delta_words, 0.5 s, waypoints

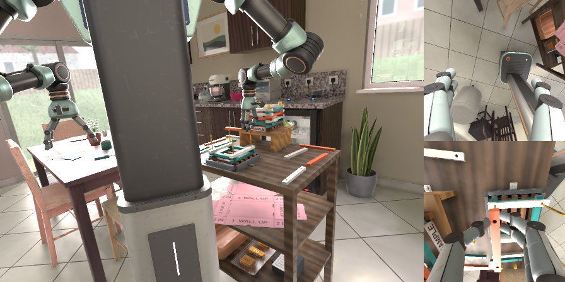R 156 231 1043, -3 100 3, -70 0 -71, 13, tips 0 -15 146, 12 15 146, -12 16 146. L -514 164 783, 0 100 0, 97 0 25, 126, tips 0 75 145, 12 -74 147, -12 -74 147. Base. Camera 385, -2 26 97, 100 9 0

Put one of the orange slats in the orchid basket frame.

R down 6 tipaway 0 close 13t500512496i500490497m500491497 L right 0 B500500500
